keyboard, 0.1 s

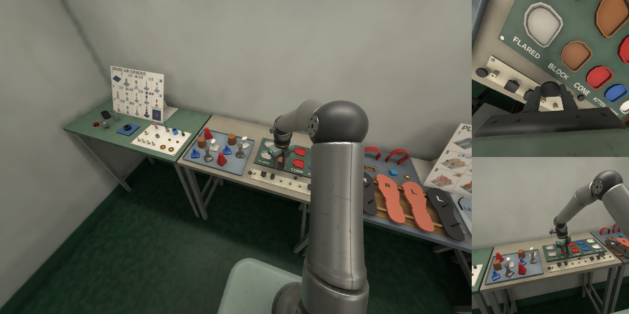R 215 647 527, 10 99 -11, 91 -5 41, 38. Base. Camera 706, 0 75 66, 100 0 0

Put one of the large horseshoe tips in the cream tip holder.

> d7 r1 s15 k3 q4 l1 x37
